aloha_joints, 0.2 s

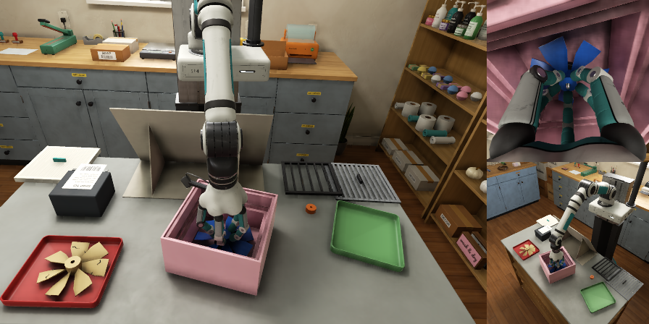R joints 0 60 73 3 44 -93, 719 12 54, 4 3 -100, -3 100 3, 27, tips 0 -21 146, 20 -7 147, 13 17 147, -12 17 147, -20 -7 147. Torso joints 804. Base. Camera 1216 -32 599, -82 13 -56, 13 99 5
[-0.006, 1.044, 1.282, 0.045, 0.770, -1.622, 0.17, 0.000, -0.021, 0.146, 0.020, -0.007, 0.147, 0.013, 0.017, 0.147, -0.012, 0.017, 0.147, -0.020, -0.007, 0.147, 0.804, 0.000, 0.000, 0.000]

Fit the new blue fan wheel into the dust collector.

[-0.006, 1.053, 1.278, 0.045, 0.764, -1.623, 0.08, 0.000, -0.015, 0.143, 0.011, -0.004, 0.142, 0.005, 0.009, 0.142, -0.005, 0.009, 0.142, -0.010, -0.004, 0.142, 0.804, 0.000, 0.000, 0.000]
